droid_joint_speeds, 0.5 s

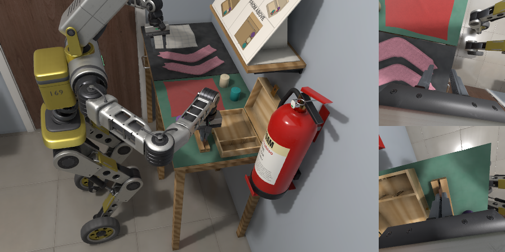R joints 86 62 -88 104 -92 90 -42, 435 -299 50, 0 0 -100, -99 10 0, 3. L joints 106 64 -96 115 -76 84 -47, 399 230 133, 6 -19 -98, -99 14 -9, 40. Torso joints 318. Base. Camera 53 -1061 991, 27 64 -72, 94 -33 6

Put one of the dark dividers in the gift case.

[0.14, -0.11, 0.10, -0.28, 0.09, 0.21, -0.17, 1.00, 0.00, 0.00, 0.00, 0.00, 0.00, 0.00, 0.00, 0.64, 0.000, 0.000, 0.000, 0.000]
